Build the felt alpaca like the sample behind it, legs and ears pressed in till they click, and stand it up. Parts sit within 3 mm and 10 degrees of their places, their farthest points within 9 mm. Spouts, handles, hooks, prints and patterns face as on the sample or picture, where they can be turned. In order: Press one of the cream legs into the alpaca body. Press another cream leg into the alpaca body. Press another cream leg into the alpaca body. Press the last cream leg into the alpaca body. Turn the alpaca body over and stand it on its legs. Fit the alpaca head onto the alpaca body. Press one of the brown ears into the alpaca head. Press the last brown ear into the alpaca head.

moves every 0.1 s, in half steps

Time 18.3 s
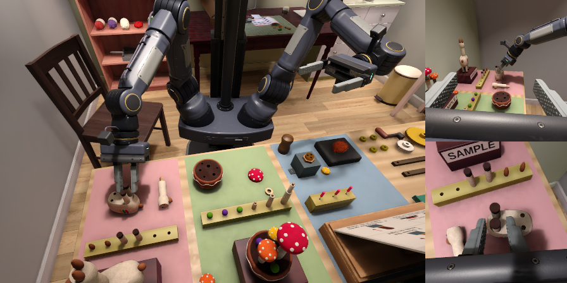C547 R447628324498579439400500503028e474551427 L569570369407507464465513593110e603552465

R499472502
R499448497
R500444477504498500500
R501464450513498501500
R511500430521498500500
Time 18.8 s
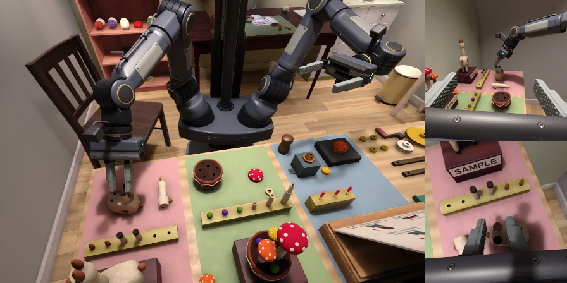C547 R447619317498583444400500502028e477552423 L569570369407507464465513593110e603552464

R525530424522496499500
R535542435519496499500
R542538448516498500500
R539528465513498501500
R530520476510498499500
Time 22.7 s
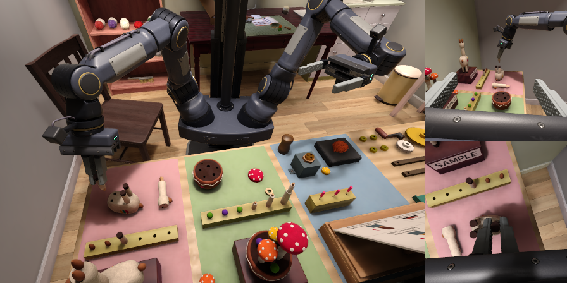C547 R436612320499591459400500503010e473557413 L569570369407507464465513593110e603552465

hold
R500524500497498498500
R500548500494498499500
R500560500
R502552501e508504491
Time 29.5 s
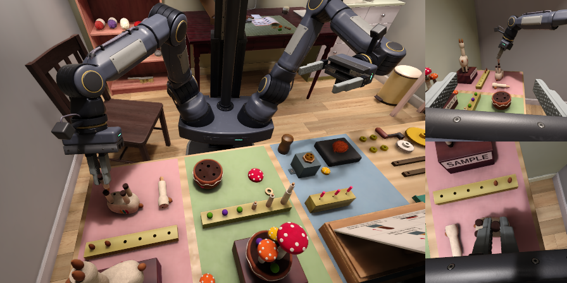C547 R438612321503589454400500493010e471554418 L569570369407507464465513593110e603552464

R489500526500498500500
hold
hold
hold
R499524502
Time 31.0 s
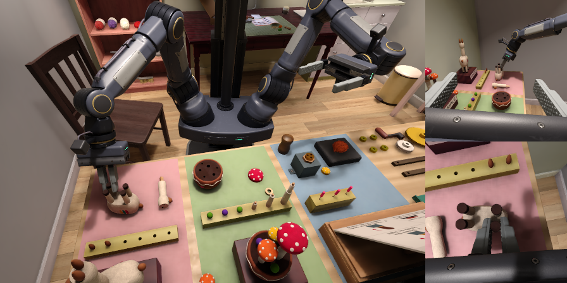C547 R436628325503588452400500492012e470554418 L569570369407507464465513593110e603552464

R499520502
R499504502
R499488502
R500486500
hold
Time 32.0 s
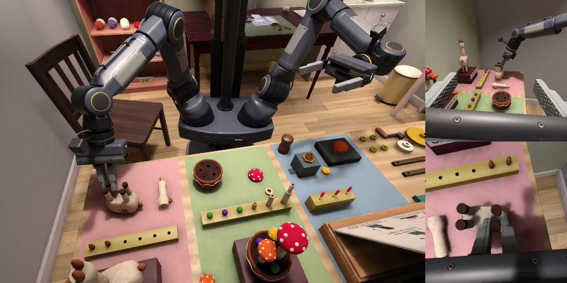C547 R437626325504589454400500492012e470554418 L569570369407507464465513593110e603552464

R510444506503498488500 L474506492502496504500
R520446509504500477500 L459510488502494504500
R529470510507500467500 L449514484503494506500
R535486511507500460500 L442516480504492509500
R535490511508498458500 L440518479504492509500
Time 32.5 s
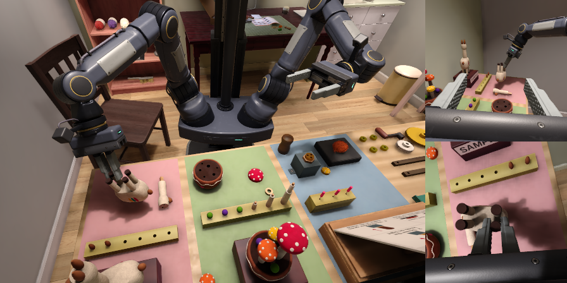C547 R443617327527587458404526492012e465554419 L557573364409503458459508591082e604552464

R534492513508498458500 L440518479504492509500
R534492513507498460500 L443518479504494509500
R534492513508500458500 L442520480504496509500
R531490514507500460500 L445520480504496509500
R530492513509498461500 L444520481503496511500
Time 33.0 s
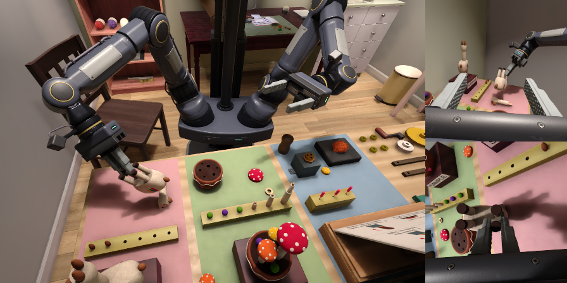C547 R452615329557574464419559494012e459556417 L541579358411497454454501589082e604551458

R530490513507498460500 L443522479503496511500
R531490511508500458500 L445524480503498511500
R530488513508500458500 L445526480502500513500
R530490513509498461500 L446524482504500514500
R530488513507498460500 L444526481504502514500
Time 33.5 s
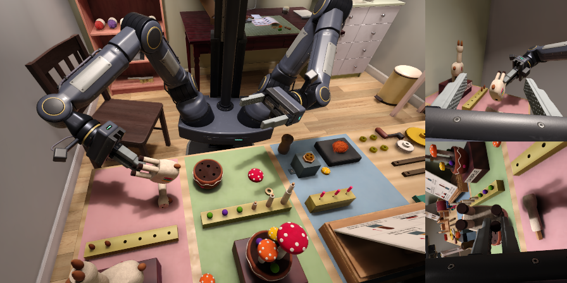C547 R460613332580552470445584499012e453559413 L527585352412488453454493588082e601551444

R529486510507498460500e489514482 L448526482502502513500
R528486512508500458500e492514482 L447528481501504514500
R528488512509498461500e490514485 L449528480501506514500
R526488511509498461500e486514488 L450530483503506515500
R528486512507498460500e486514488 L450532483502508517500
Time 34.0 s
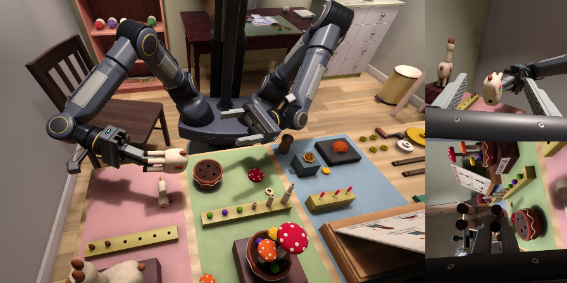C547 R467610334594522473478598505012e450563410 L513593347412478457459486590082e594553424

R527486513507500460500e491512488 L453532482500510516500
R528486512508500458500 L456532484500510516500
R526484511508498458500 L462530485500510516500
R524486511508498463500e483512493 L469524489499508513500
R522488510506500466500e478510499 L474522492498508511500
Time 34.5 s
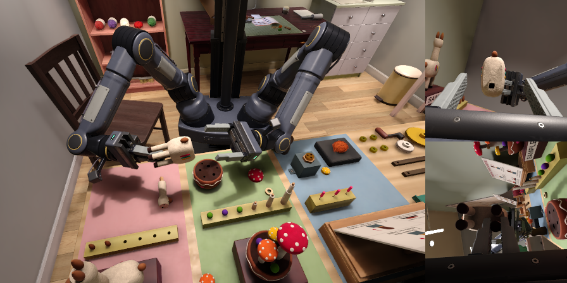C547 R473607337596490474514598512012e448566407 L502601343413466465470481593082e587561405

R520490509504500472500e478508501 L481516496498506508500
R515492506504498481500e484506500 L489512496499506506500
R509494505 L494504499
R502496504499500497500
hold
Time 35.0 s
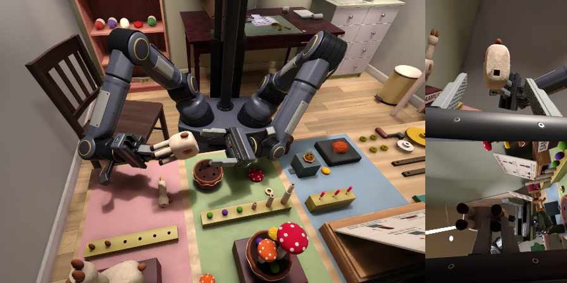C547 R475606338594479474525596514012e444567408 L500603342413462468474481594082e584565399

hold
hold
hold
R502498501
R504498500 L502496504
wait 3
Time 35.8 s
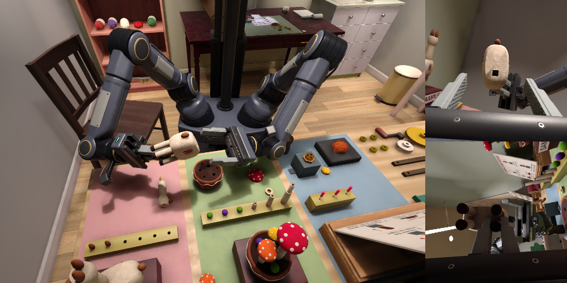C547 R476606338594479474525596514012e444567408 L500603342413463468473481594082e584565400

L479490492
L456480484
L440474479
L443474479502500501500
L448476482
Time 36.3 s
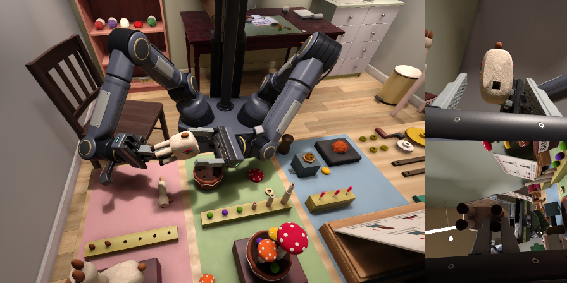C547 R476606338594479474525596514012e444567408 L489598338413462468474480594082e579566398

L461482487
L481490493
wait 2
L503498502500500500460
L502498501500500500460
L501498503500500500460
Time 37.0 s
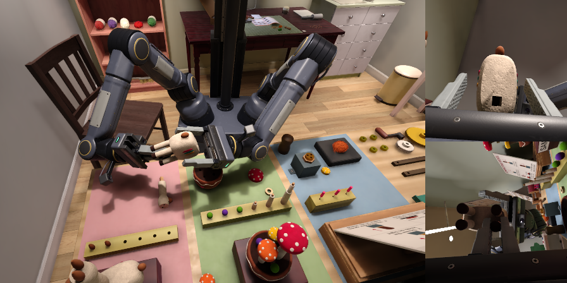C547 R476606338594479474525596514012e444567408 L484596336413463468474480594082e576567397

hold
hold
L502498501500500500460
L502498501500500500460
L502498501500500500490
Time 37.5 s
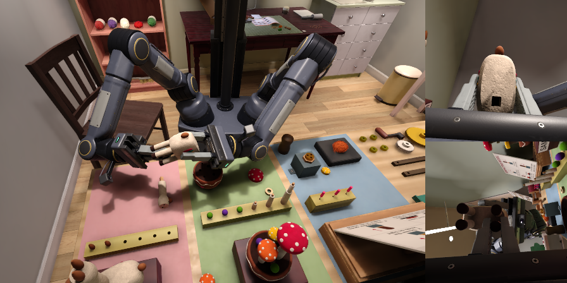C547 R476606337594479474525596514012e444567408 L484596336413463468474480594047e576567397

L503498502499500502490
L503498502499500502490
R501498503500500500518
hold
hold
hold
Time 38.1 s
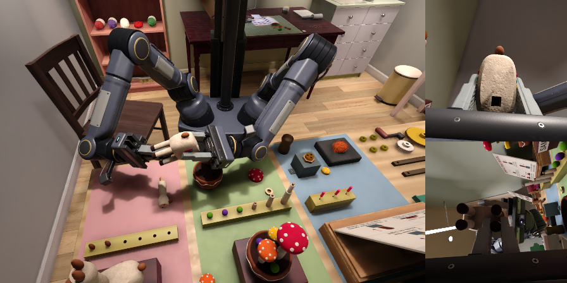C547 R476606338594480474524596514018e444567408 L484596336413462468474480594048e577567397

hold
hold
R498498503
R473504510e477508503
R450512515501498503515e458514508
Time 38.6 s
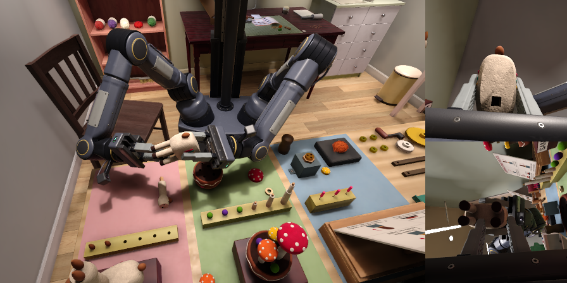C547 R472606339594480474525596514037e443567408 L484596336413462468474480594048e577567397

R450520515499496513500e468512507
R469524510498492527500 L501500503499500497500
R491522504498490536500 L504500500500500493500
R503520499497488537500 L508502498502500485500
R508520498496488539500 L512504495503502479500
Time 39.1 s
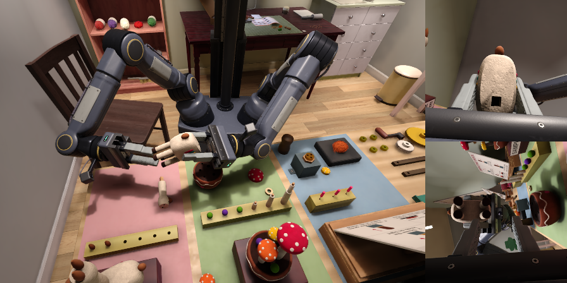C547 R467612340598504482498599513045e440568409 L485597335411469468473481594048e577565399

R508520498496488539500 L515508495504502472500e506478529
R508520498497490537500 L515508495505502471500
R507518500497490537500 L515508495505502471500
R505520499499490538500 L516510493505502468500
R504518498499488538500 L516510496505502468500
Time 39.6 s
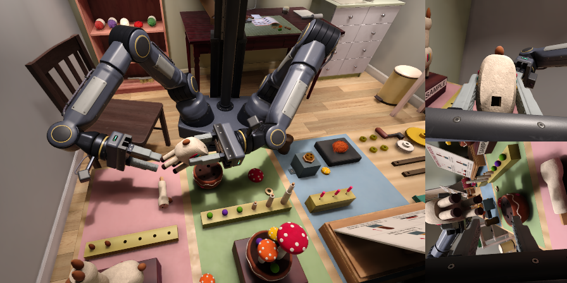C547 R468618339592537491464593509045e445565409 L488600333405496469470485594048e580560406

R504520498499488538500 L516508496505502468500
R504518498497490537500 L516508496505504471500
R503518499496490539500 L517508494505504471500
R501516498496488539500 L516510496505502471500
R501516498497488537500 L516508496504502470500
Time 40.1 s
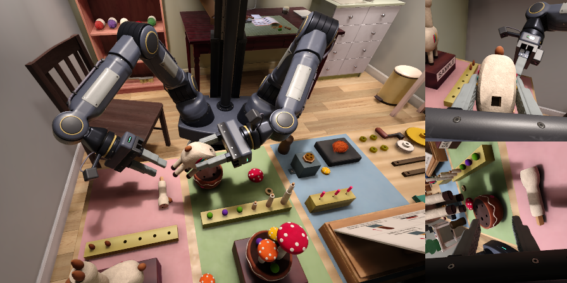C547 R468623338575566499434575501045e451563409 L492603332407523472469489594048e580557412

R502516497497490537500 L518508497504502470500
R499516497497490537500 L519510495504502470500
R499516497497488537500 L519510495505502471500
R499516497499488538500 L519510495506502469500
R500514496499490538500 L518508497505502468500
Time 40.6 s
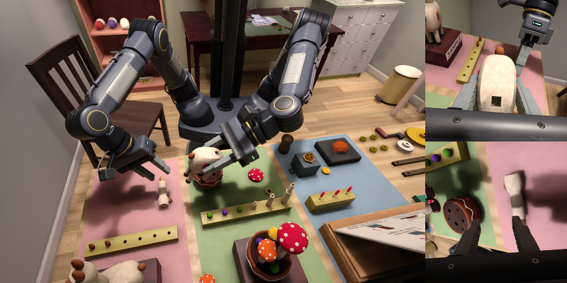C547 R468628337548588503413548492045e459561409 L497605330416549475468493595048e575555414

R498514496497490537500 L519506495505502468500
R498514496497488537500 L521508496505502471500
R498514496497488537500 L521508496505502471500
R500514496497490537500 L521508496504502470500
R498512496498490536500 L518504497503502474500
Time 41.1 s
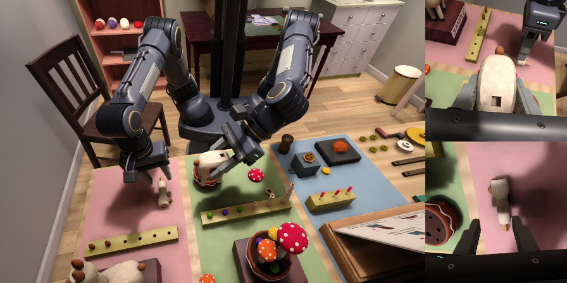C547 R467632335516599504403517483045e469559409 L502608328432571479469498595048e567555415

R499510497498490531500 L515504497503502479500
R499508497498492524500 L514504496503502483500
R501504498499496518500 L507502500503502488500
R498502499498498511500 L504500500
L503498502499500497500
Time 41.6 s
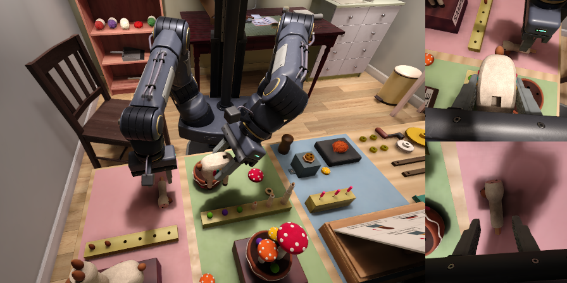C547 R467634334499600503403500478045e476559409 L505609327440578481470500595048e563556413

R501498503
hold
R502502501
R501518503
R501536503
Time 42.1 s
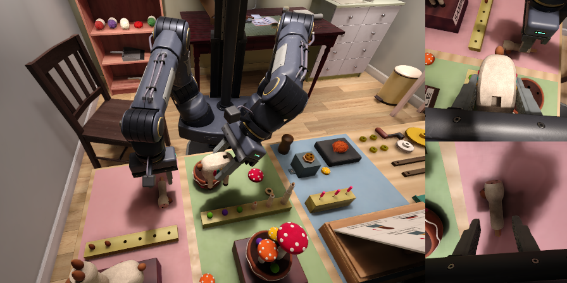C547 R467636334499600503403500477045e476560409 L505608327441578481470500595048e563556413

R501546503
R501548503
R501544503
R501534503
R501518503
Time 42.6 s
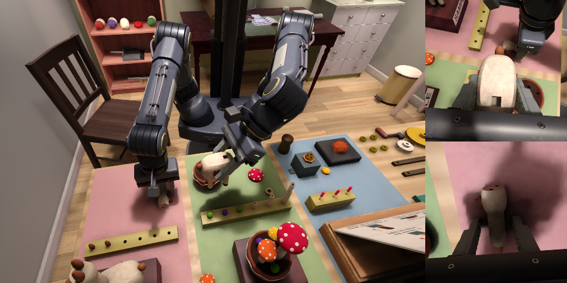C547 R467647334499600503403500477045e477561406 L505609327441578481470500595048e563556413

hold
hold
R501498503500500500467
hold
hold
hold
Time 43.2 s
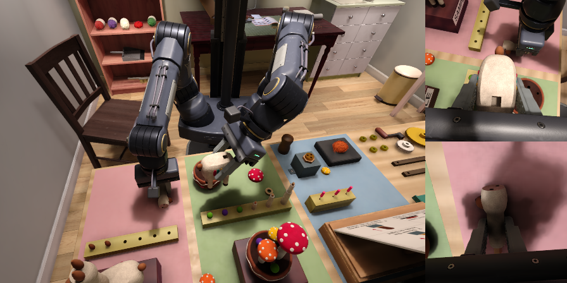C547 R467647335499600503403500477022e477561406 L505608327441578481470500595048e563556413

hold
hold
R500494500
R499474502
R496450502498500499500 L496500502
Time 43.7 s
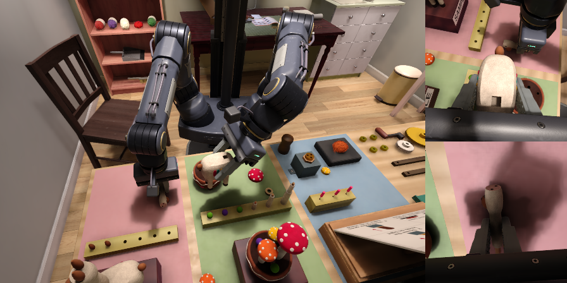C547 R467644335499600503403500477015e476561406 L505609327441578481470500595048e563556413

R486432508490498494496 L472502505
R472426516481494489500 L444508505
R462438522476492486500 L418512506
R456456523472490484500 L404516507
R457468522472490484500 L399516506
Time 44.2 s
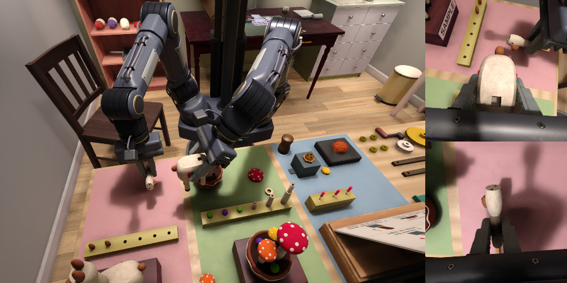C547 R458630339511598485405506471014e466553421 L487612328441579481470500595048e555559411

R456468523470490485500 L397516507499500502500
R458470524470492485500 L409516505
R458468524470492485500 L423518506e447528492
R459468523472490484500 L447524504
R462468522472490484500 L466530503
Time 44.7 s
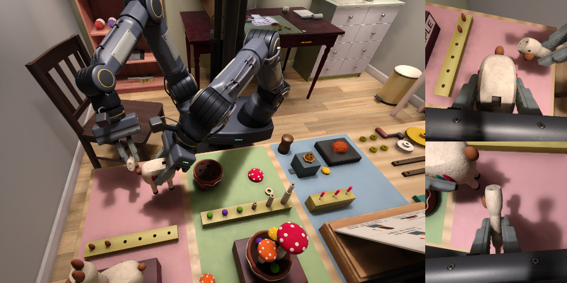C547 R447622344526588461409510461014e452550439 L466618329441578481470500595048e541566409

R472472516472490484500 L486536501
R482472511470490485500 L494540503
R492476507471490483500 L499540502
R498476503471490483500 L501540503
R505478499471490483500 L502538501
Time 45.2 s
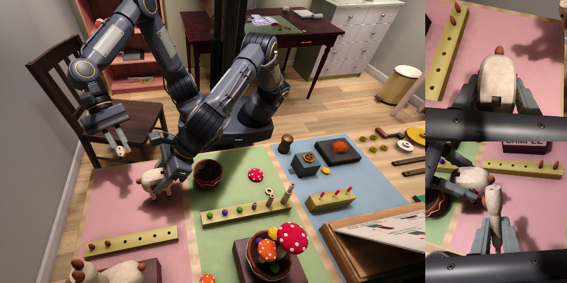C547 R443616346543570443414512450014e446550449 L465628330440578481470500595048e539568407

R510480494470490485500 L502534501500500500534
R513482494470492485500 L503520502
R517482494470490485500 L505502503
R521480491471490483500 L521478508
R526482487471490483500 L539452513499500502500
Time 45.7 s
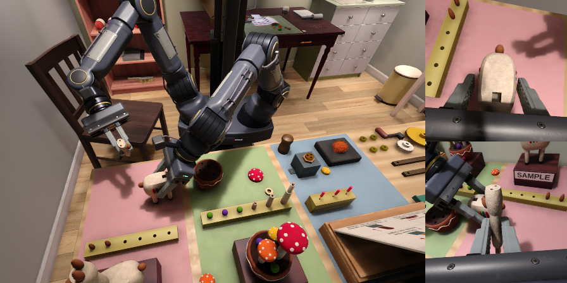C547 R447611344557546432420509440014e446551448 L467629330440578481470500595068e540568407

R538482483470490485500 L555428520497500505500
R551482476470492485500 L565418524496500511500
R570484467471492486500 L568420523492498521500
R581484459472492484500 L564430521491498532500
R581488459477492487500 L557440521488500537500
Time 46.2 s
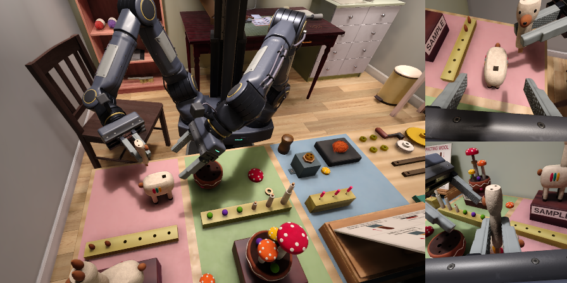C547 R463608335567520428426503433014e446552439 L483611335428565476468500595082e559555416

R569490464481494489500 L553444519487500539500
R556492475485496494500 L551444520487500539500
R541494482491498495500 L553446519490500538500
R521496491495498497500 L550450517489500535500
L544454516489500531500
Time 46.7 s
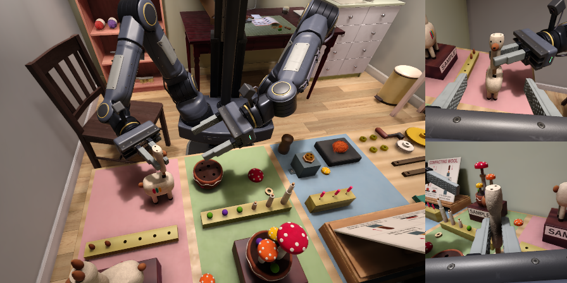C547 R474607329570510429428501430014e448553432 L496597340411535470468500595082e582552422

L534464513491500523500
L526472511494500518500
L513486505497500510500
L505494503
hold
hold
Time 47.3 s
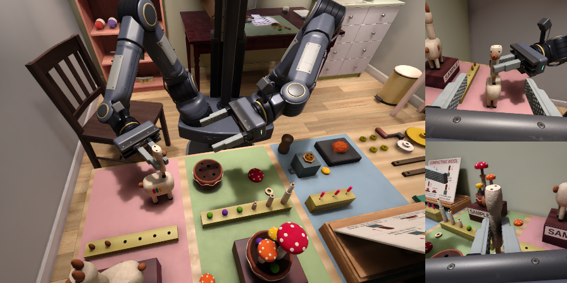C547 R473607329570510429428501430014e448553432 L500593341408524469468500595082e588551425

hold
hold
L499500502
hold
hold
L501500503
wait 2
R501512503497500501500
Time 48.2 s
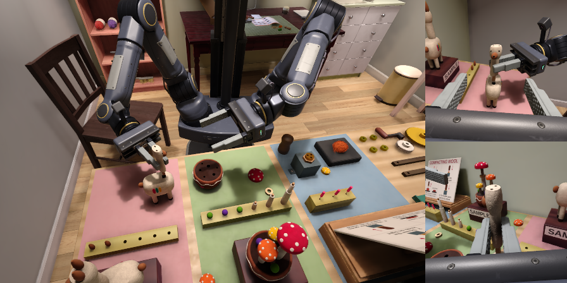C547 R473607330570509429428500430014e448553432 L500593341408524469468500595082e588551425

R500524504e508506479
R500526504497498501500
R501522503
R499522502
R502528501
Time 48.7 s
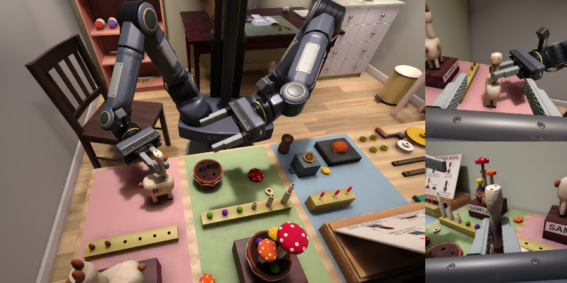C547 R473612330570508429429499430014e449554427 L500593341408524469468500595082e588552425

R502528501
R502528501
R502522501
hold
R500508500
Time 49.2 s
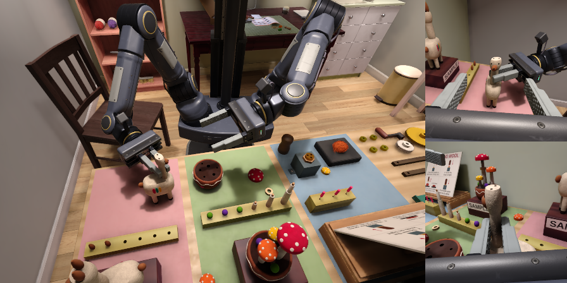C547 R473615330570507429429499429014e449556424 L500593341408524469468500595082e588552425

R500504500
R500502500
hold
hold
hold
R501502503502502501534
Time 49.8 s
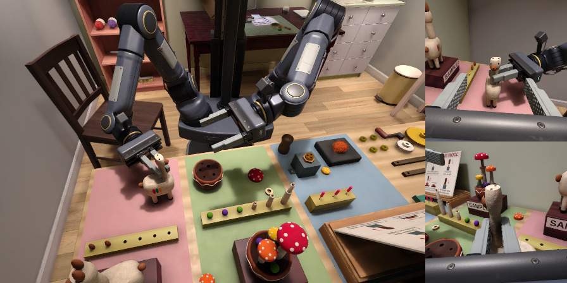C547 R473615330570508429429499430014e449555425 L500593341408524469468500595082e588552425

hold
hold
hold
hold
hold
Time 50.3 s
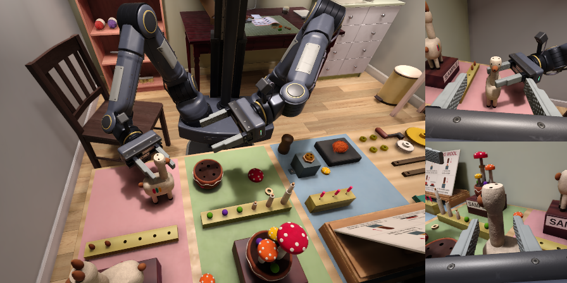C547 R473616330570509429429499430048e449555425 L500593341408524469468500595082e588552425

R497498505
R482492520
R462486534502500501478
R448490523508504507500 L501498503
R440502500516510512500
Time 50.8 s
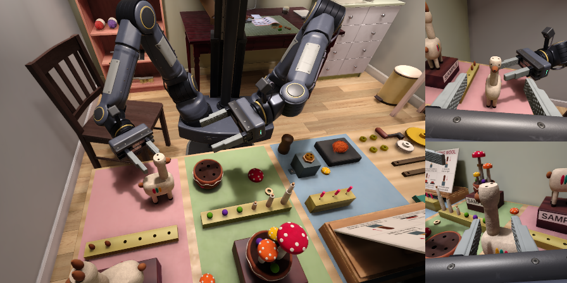C547 R465614334568514428427500431036e447554430 L500593341408524469468500595082e588552425

R444514470523514516500
R456522452528514516500
R463528440528516519500
R465526441528516519500
R463526444528516519500
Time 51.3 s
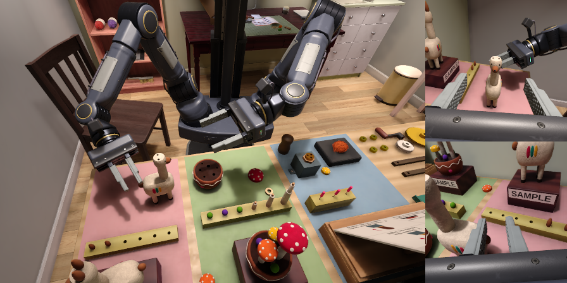C547 R453620321554541427419504442026e449555425 L500593341408524469468500595082e588552425

R463526444528516519500
R463526444527516518500e536518442
R464526442528518519500
R465526445528518519500
R463526448527516518500
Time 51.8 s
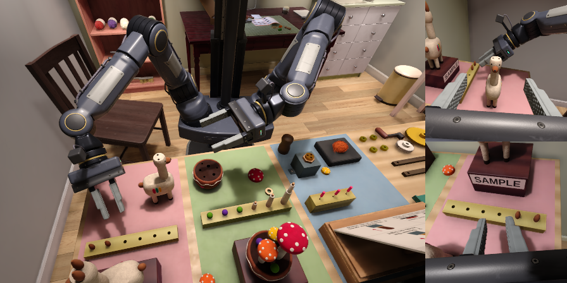C547 R443628306535567434411503455026e458560410 L500593341408524469468500595082e588552425

R468528456525514517500
R473530466522514515500
R484526479516512512500
R489522491511508509500
R497512498507504504500
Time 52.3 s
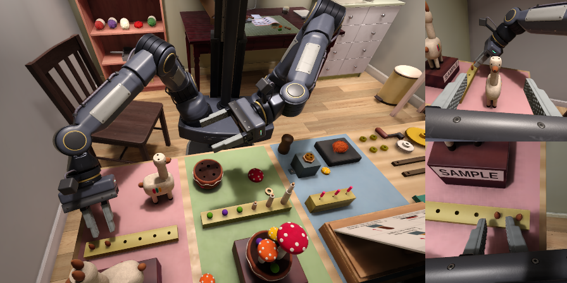C547 R438635299521580443407500464026e464568398 L500593341408524469468500595082e588552425

hold
hold
hold
R503512490
R506526482
R508530479
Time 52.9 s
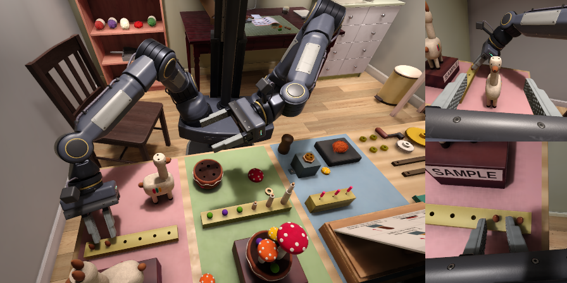C547 R439639296521580444406500465026e465571395 L500593341408524469468500595082e588552425

R507522483
R505512491
hold
hold
R501496503500500500474
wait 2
